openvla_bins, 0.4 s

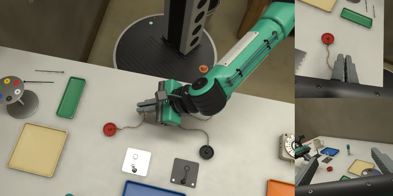R -353 -236 734, 36 87 -33, -93 32 -18, 110. L -15 27 828, -74 15 65, 8 -95 31, 4. Camera 1652, -2 -42 -91

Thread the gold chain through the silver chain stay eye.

128 128 128 128 128 128 255 107 132 89 146 108 80 15
